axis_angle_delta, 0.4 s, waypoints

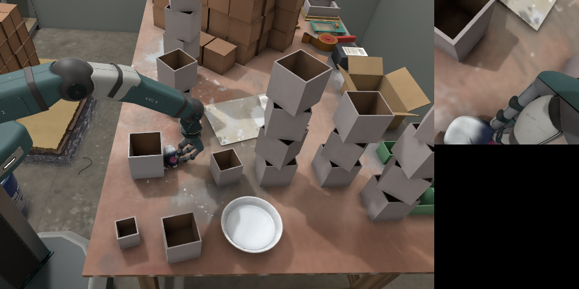R 416 494 810, -48 -37 -80, 63 49 -60, 0, tips 12 36 124, 23 45 124, 5 49 126. Base. Camera 780 -154 1709, -23 63 -74, 91 42 8

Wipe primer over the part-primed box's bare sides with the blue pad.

position: -0.8 -0.9 1.7; rotation: 0.26 -0.06 0.96 0.2; thumb: 0.5 1.7 -0.6; index: -0.4 -0.8 -0.3; middle: 0.0 -0.7 -0.4
base: 0.0 0.0 0.0
